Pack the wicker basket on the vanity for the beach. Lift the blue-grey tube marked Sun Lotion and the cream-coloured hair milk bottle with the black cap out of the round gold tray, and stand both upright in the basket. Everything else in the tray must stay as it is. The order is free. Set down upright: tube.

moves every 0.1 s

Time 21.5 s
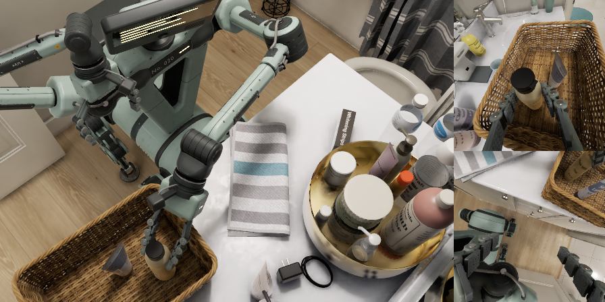C563 R439712371508597479435489425116e357681367 L468721302464570439414500551048e535688411

hold
hold
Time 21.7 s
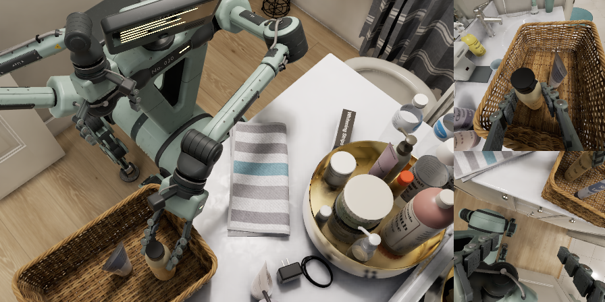C563 R439712371508597479435489425116e357681367 L468721302464570439414500551051e535688411

hold
hold
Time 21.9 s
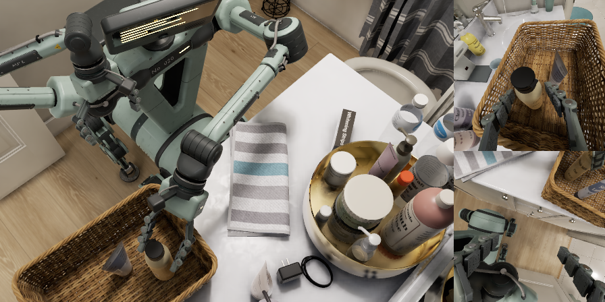C563 R439712371508597479435489425116e357681367 L468721302464571439414500551067e534688411

hold
L502495503
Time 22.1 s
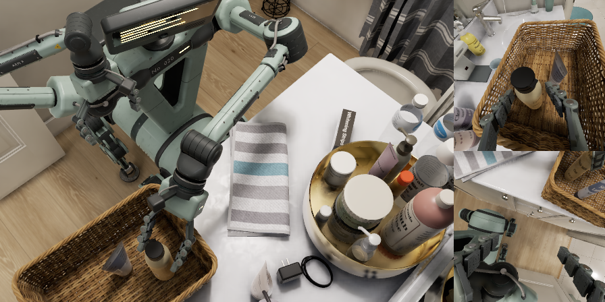C563 R439712371508597479435489425116e357681367 L468721302464571439414500551069e534688411

L504488506
L507478512
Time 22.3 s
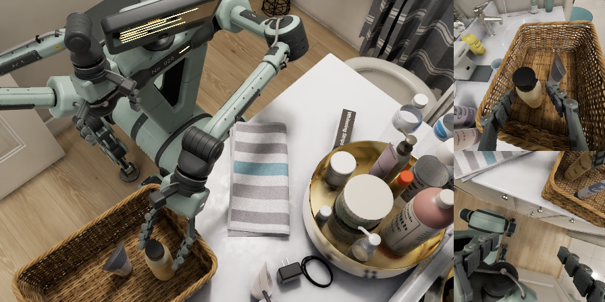C563 R439712371508597479435489425116e357681367 L469719303464571439414500551069e535687412

L509471517
L513465521
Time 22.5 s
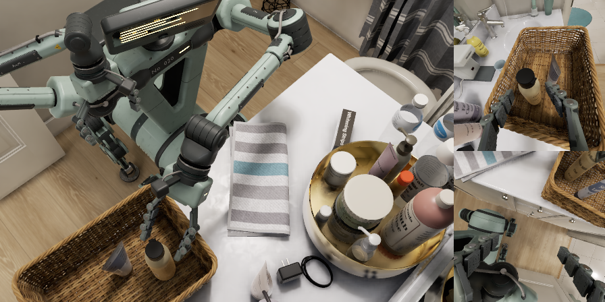C563 R439712371508597479435489425116e357681367 L471713307464571439414500551069e537684415

L514462524
L514464525
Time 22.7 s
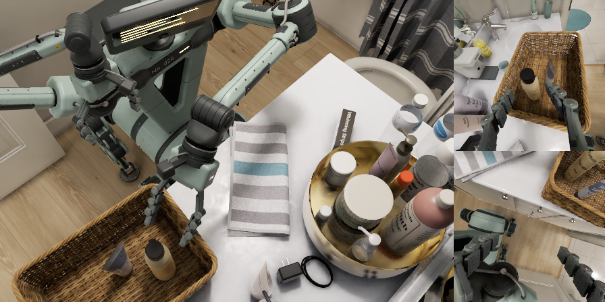C563 R439712371508597479435489425116e357681367 L474704312464570439414500550069e540680420

L513467523
L510476516
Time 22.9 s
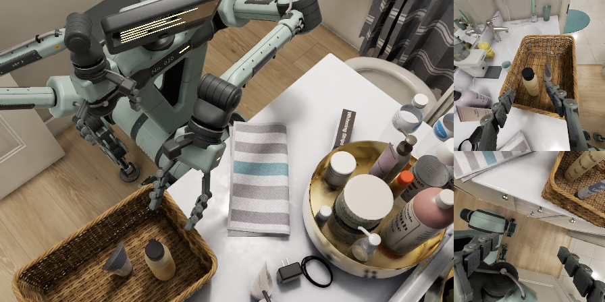C563 R439712371508597479435489425116e357681367 L477697317464570439414500550069e542678424

L506485510
L503494504
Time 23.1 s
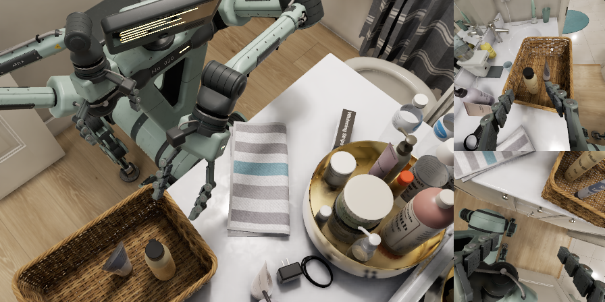C563 R439712371508597479435489425116e357681367 L479694319464570439414500551069e543677426

hold
hold
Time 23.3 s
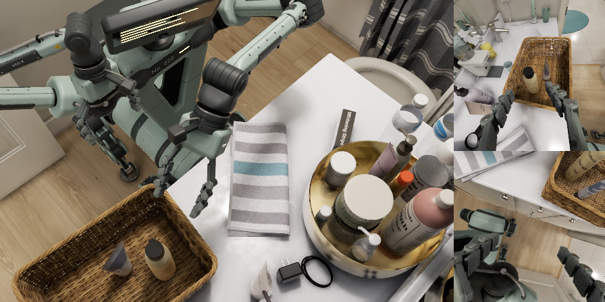C563 R440712371508597479435489425116e357681367 L479693320464571439414500551069e543676426

hold
hold
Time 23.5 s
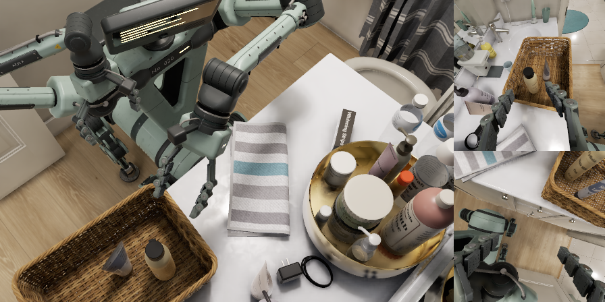C563 R439712371508597479435489425116e357681367 L479693320464571439414500551069e543676426

hold
hold
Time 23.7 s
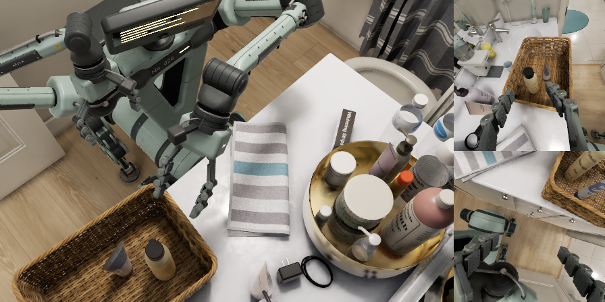C563 R439712371508597479435489425116e357681367 L479693320464571439414500551069e543676426

hold
hold
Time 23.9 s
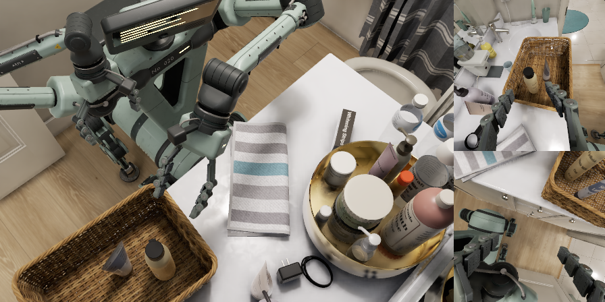C563 R439712371508597479435489425116e357681367 L479693320464571439414500551069e543676426

done
